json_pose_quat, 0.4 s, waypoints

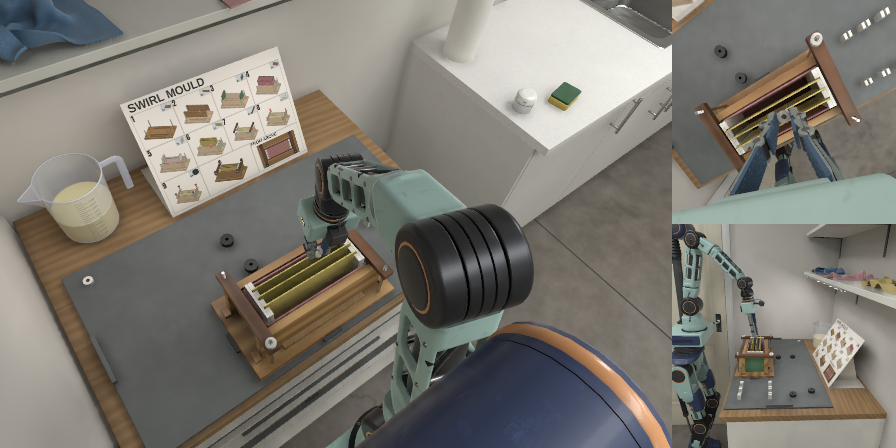R 406 -117 215, 18 -4 -98, -25 -97 -1, 21. Base. Camera -1 222 1052, 42 -39 -82, -60 -80 8
{"arm": {"position": [0.406, -0.117, 0.215], "rotation": [0.007, 0.988, -0.126, 0.090], "gripper": 0.021}, "base": [0.000, 0.000, 0.000]}

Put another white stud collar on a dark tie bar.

{"arm": {"position": [0.329, -0.228, 0.213], "gripper": 0.000}}
